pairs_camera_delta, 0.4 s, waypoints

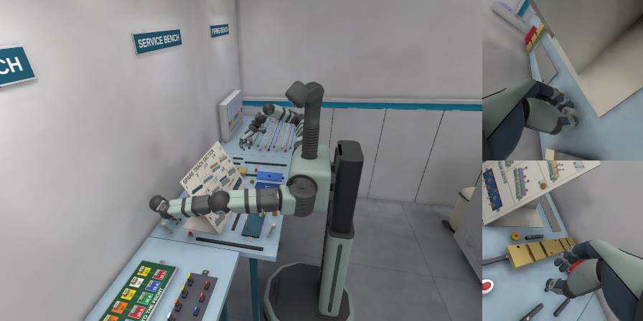R 32 -76 1583, 6 88 47, -98 14 -15, 22, tips 13 22 105, 20 57 105, 6 56 105, -8 34 55. L -304 287 1239, 6 88 48, -17 48 -86, 11, tips 12 -26 105, 21 -49 106, 5 -51 105, -9 -34 55. Base. Camera 842, -6 -88 -48

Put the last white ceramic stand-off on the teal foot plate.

R: position x=+0 y=+0 z=+0 grip=+1 thumb thumb_x=+0 thumb_y=+0 thumb_z=+0 index index_x=+0 index_y=+1 index_z=+0 middle middle_x=+0 middle_y=+0 middle_z=-1 ring ring_x=+0 ring_y=+0 ring_z=+0 | L: position x=+0 y=-5 z=-3 grip=-11 thumb thumb_x=+2 thumb_y=-11 thumb_z=-3 index index_x=-1 index_y=+3 index_z=-2 middle middle_x=+0 middle_y=+4 middle_z=-2 ring ring_x=+0 ring_y=+0 ring_z=-3 | base forward=+0 left=+0 turn_left=+0.0
